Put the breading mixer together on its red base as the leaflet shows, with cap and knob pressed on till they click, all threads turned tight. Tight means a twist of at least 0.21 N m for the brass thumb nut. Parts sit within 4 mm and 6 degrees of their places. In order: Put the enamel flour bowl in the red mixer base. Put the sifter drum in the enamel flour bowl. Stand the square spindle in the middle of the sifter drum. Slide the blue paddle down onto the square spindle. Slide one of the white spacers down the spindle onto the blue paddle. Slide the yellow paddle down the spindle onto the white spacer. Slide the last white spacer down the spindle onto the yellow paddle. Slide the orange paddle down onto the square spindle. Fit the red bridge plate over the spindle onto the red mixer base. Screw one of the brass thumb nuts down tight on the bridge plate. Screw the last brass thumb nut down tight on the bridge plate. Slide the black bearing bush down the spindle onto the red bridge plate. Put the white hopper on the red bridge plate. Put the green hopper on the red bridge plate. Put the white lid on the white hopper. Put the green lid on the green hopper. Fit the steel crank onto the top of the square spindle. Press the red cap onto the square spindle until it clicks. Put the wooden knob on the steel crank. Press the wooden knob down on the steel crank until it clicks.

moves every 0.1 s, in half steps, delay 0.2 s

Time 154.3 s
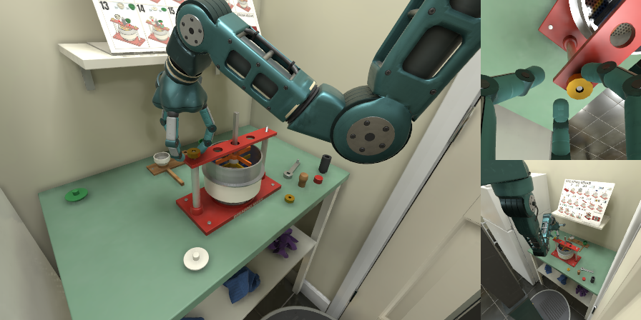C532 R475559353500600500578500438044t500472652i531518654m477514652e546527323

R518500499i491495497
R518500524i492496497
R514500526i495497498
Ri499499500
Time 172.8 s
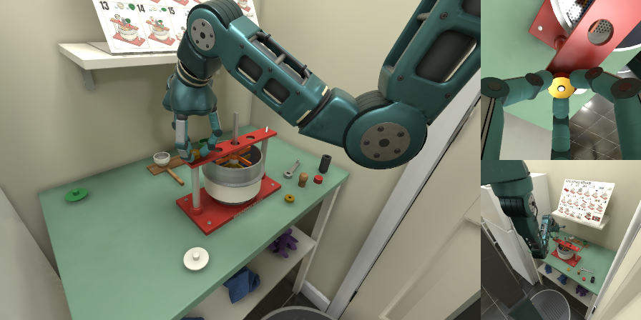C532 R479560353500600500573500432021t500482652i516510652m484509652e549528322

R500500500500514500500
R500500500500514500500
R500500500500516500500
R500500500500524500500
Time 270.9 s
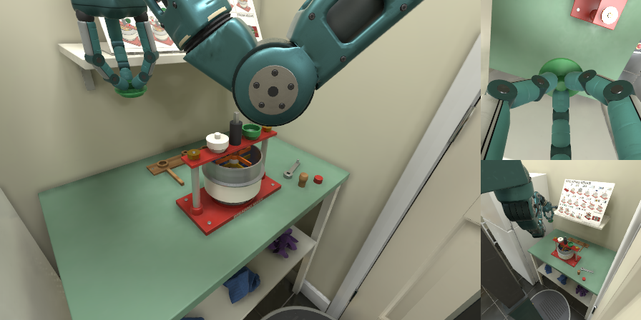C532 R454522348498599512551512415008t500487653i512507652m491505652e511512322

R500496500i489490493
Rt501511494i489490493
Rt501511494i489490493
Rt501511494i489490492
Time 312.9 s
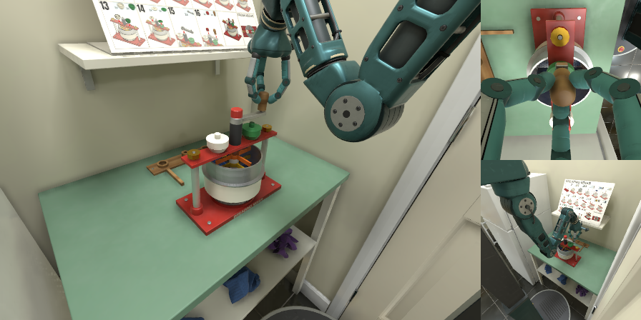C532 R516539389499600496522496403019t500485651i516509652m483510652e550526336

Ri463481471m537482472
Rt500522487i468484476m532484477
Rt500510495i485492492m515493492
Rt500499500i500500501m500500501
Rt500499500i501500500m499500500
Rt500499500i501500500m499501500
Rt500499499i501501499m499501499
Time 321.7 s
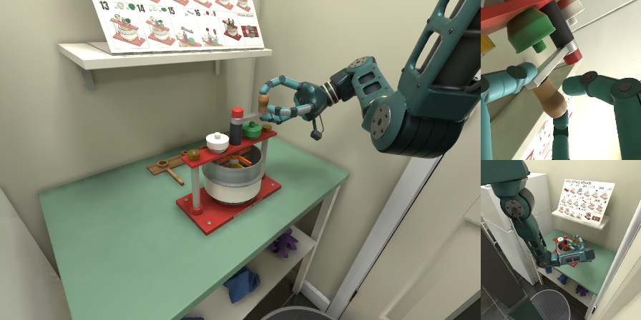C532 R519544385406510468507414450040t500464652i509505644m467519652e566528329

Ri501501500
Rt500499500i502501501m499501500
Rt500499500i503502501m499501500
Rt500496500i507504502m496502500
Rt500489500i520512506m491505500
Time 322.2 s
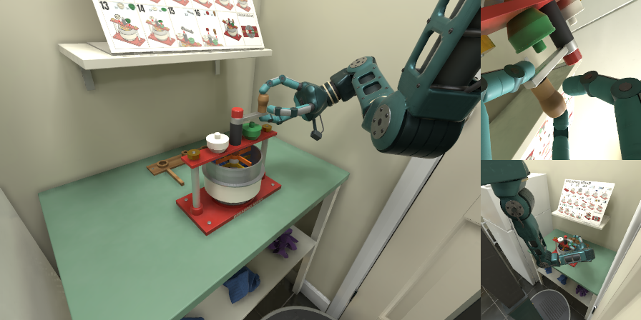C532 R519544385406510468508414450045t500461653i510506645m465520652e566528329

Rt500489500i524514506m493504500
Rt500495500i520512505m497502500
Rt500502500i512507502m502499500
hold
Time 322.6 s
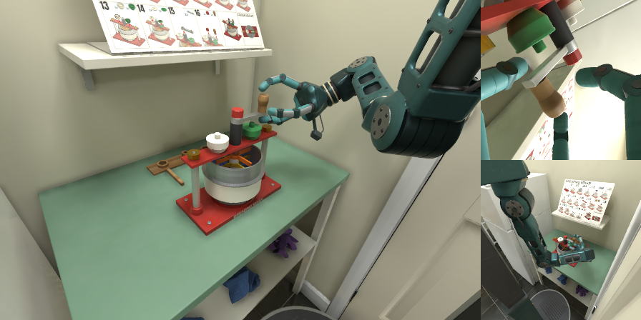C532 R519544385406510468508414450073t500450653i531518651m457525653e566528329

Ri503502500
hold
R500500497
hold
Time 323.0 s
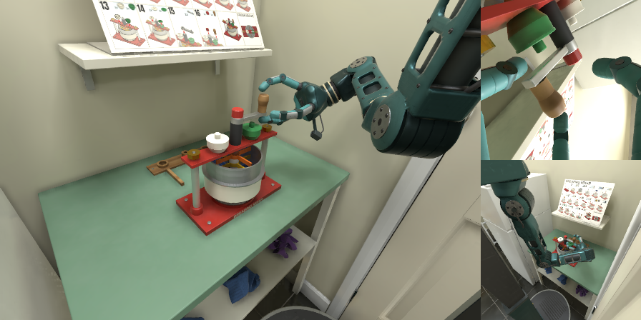C532 R519544385406510468507414450076t500453653i539523652m460523653e566528329

hold
R501500499
R504500499
R521500504
R541498513
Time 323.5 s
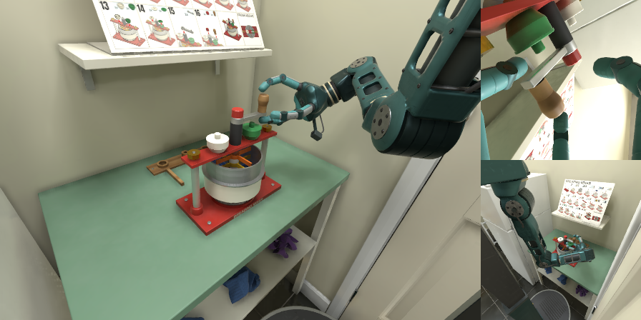C532 R520544384406510468507414450076t500453653i540523652m460523653e566528329

R551498517
R549500516
R541500505
R535500493
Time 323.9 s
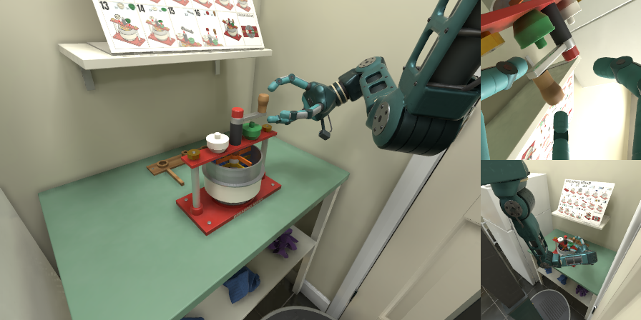C532 R528544387406510469507414450076t500453653i540523652m460523653e568528333

R531500483
R527500479
R517500486
hold
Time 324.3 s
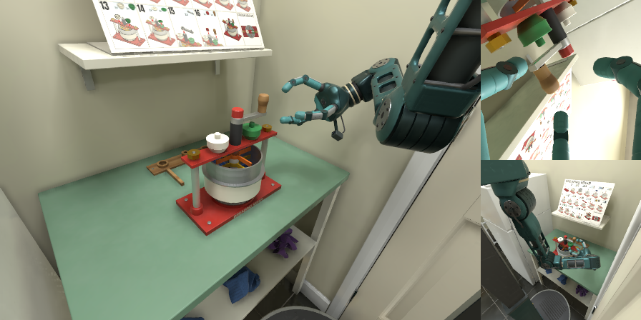C532 R535544385406510469507414450076t500453653i540523652m460523653e569528332

hold
R500500500
hold
hold
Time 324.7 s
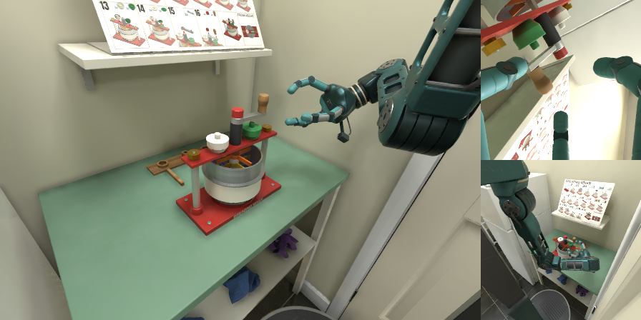C532 R537544384406510469507414450076t500453653i540523652m460523653e569528332

hold
hold
hold
hold
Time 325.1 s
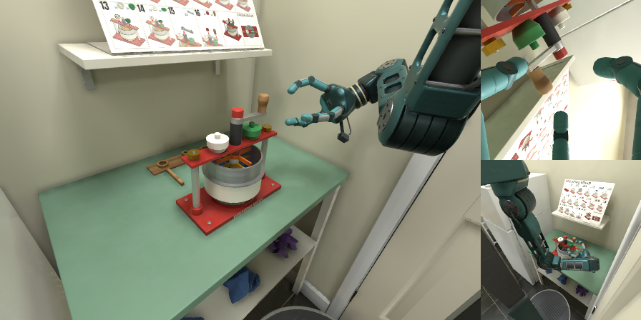C532 R537544384406510468507414450076t500453653i540523652m460523653e569528332

hold
hold
hold
hold
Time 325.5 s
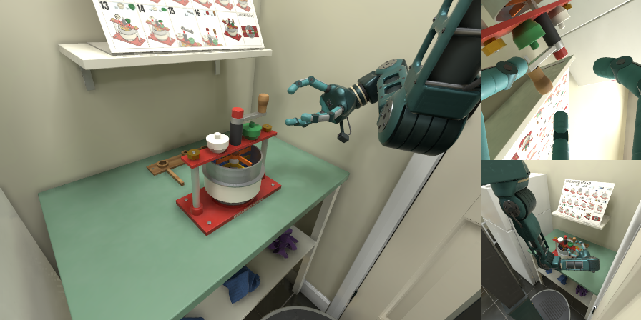C532 R537544384406510468507414450076t500453653i540523652m460523653e569528332

done
